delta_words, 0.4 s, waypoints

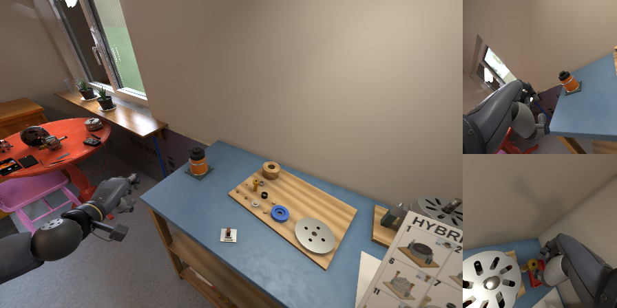R 700 418 273, 0 100 0, 99 0 15, 10, tips 11 29 124, 16 65 125, 6 43 71, -10 40 63, -22 39 57. L -291 439 375, 7 82 57, -9 57 -82, 16, tips 17 -25 106, 17 -68 108, 6 -44 74, -10 -40 66, -22 -39 60. Base. Camera 617, 0 60 80, 100 0 0

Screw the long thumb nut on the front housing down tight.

R down 2 away 3 ccw 43 open 8t505494501i499504501m500500504r500500504l500500503 L right 1 down 1 away 2 tipaway 0 open 1t500500501m500500499r500500500l500500500 B500500501
